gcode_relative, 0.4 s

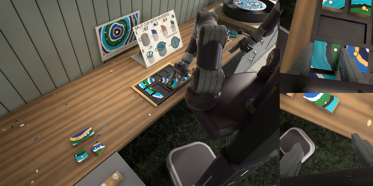R 404 -294 147, 26 43 -86, 84 -54 -1, 94. L 376 133 52, -23 54 -81, 92 40 1, 50. Base. Camera -324 579 844, 64 -20 -74, -31 -95 -1

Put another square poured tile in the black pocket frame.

T2 G91 G1 X0.3 Y3.4 Z-3.2 A-0.4 B0.2 C0.0 S39.8
